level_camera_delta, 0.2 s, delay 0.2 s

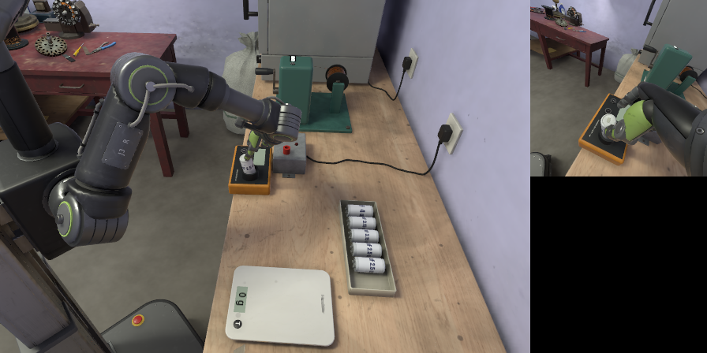R -43 576 746, -43 90 4, 7 -2 100, 29, tips 16 19 113, 17 78 113, 7 50 71, -12 46 64, -26 44 58. Camera 718, 0 67 74, 100 0 0

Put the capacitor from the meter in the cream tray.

R493504500501500491501t500499500i500504499m500500500r500500500l500500500
